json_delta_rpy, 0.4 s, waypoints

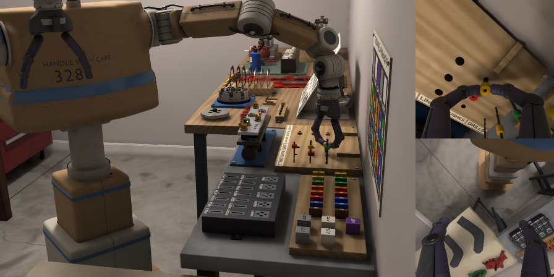R 279 -153 1175, 0 0 -100, 0 100 0, 126, tips 0 -74 146, 0 74 147. L 411 567 885, 0 0 -100, 99 -13 0, 13, tips 0 16 129, 0 -14 130. Base. Camera 1426 -536 1403, -79 53 -31, 57 82 -3

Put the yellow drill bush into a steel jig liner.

{"right": {"position": {"x": -0.3, "y": -0.6, "z": 0.0}, "rotation": {"roll": 0.1, "pitch": 0.0, "yaw": 0.0}, "thumb": {"thumb_x": 0.0, "thumb_y": 0.1, "thumb_z": 0.0}, "index": {"index_x": 0.0, "index_y": -0.1, "index_z": 0.0}}, "left": {"position": {"x": -110.7, "y": -31.0, "z": 76.1}, "rotation": {"roll": -0.1, "pitch": 0.5, "yaw": 13.2}, "grip": 0.00, "thumb": {"thumb_x": 0.0, "thumb_y": -6.9, "thumb_z": -3.3}, "index": {"index_x": 0.0, "index_y": 11.6, "index_z": -5.8}}}
